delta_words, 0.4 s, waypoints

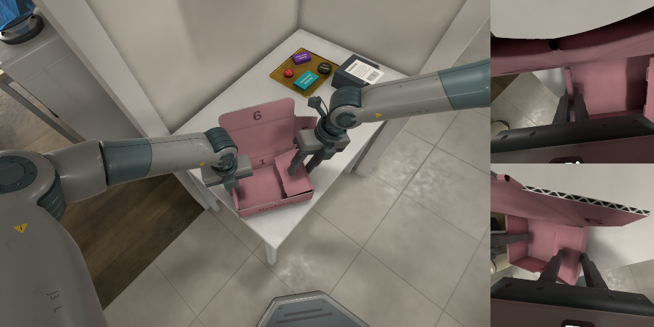R 96 667 331, -30 95 -7, 92 31 22, 46. L -107 713 291, 0 100 0, 97 0 23, 9. Base. Camera 1539, -9 88 47, 99 10 0

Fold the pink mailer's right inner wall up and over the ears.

R left 4 down 30 away 6 tipaway 4 tipright 19 open 3 L right 1 tipright 1 close 8 B500500500
